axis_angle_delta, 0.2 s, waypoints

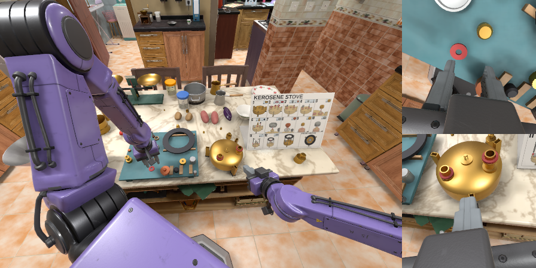R 451 25 163, 53 63 -57, 77 -64 0, 0. L 299 416 98, 1 -1 -100, 81 -59 1, 38. Base. Head 31 49. Camera 116 41 702, 56 34 -75, 51 -86 0

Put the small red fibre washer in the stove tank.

right position: 0.0 0.0 0.0
left position: -1.2 1.5 -1.3; rotation: 0.51 0.27 0.82 1.5
head: -0.1 0.0
